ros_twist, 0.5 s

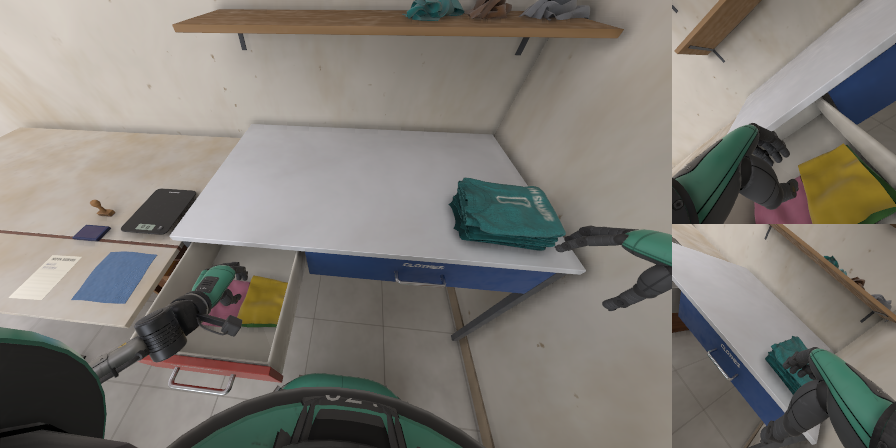R 335 -401 1003, 15 11 -98, 93 33 18, 88, tips 15 -5 125, 21 99 125, 4 98 125, -13 99 122, -28 99 105. L 334 285 806, 28 -1 -96, -96 -2 -28, 33, tips 15 -23 124, 21 -72 125, 4 -72 125, -13 -72 122, -27 -75 109. Base. Head 6 46. Camera 109 8 1353, 64 7 -76, 10 -99 -1

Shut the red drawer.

right_twist: {linear: {x: 0.000, y: 0.000, z: 0.000}, angular: {x: 0.00, y: 0.00, z: 0.00}}
right_gripper: {position: 0.088}
right_thumb: {thumb_x: 0.000, thumb_y: 0.000, thumb_z: 0.000}
right_index: {index_x: 0.000, index_y: 0.000, index_z: 0.000}
right_middle: {middle_x: 0.000, middle_y: 0.000, middle_z: 0.000}
right_ring: {ring_x: 0.000, ring_y: 0.000, ring_z: 0.000}
right_little: {little_x: 0.000, little_y: 0.000, little_z: 0.000}
left_twist: {linear: {x: -0.101, y: 0.051, z: 0.052}, angular: {x: 0.01, y: -0.19, z: 0.07}}
left_gripper: {position: 0.032}
left_thumb: {thumb_x: 0.000, thumb_y: 0.001, thumb_z: 0.001}
left_index: {index_x: 0.000, index_y: 0.002, index_z: 0.001}
left_middle: {middle_x: 0.000, middle_y: 0.002, middle_z: 0.001}
left_ring: {ring_x: 0.000, ring_y: 0.003, ring_z: 0.000}
left_little: {little_x: 0.001, little_y: 0.002, little_z: 0.000}
cmd_vel: {linear: {x: 0.000, y: 0.000}, angular: {z: 0.000}}
head: {pan: 0.00, tilt: 0.00}
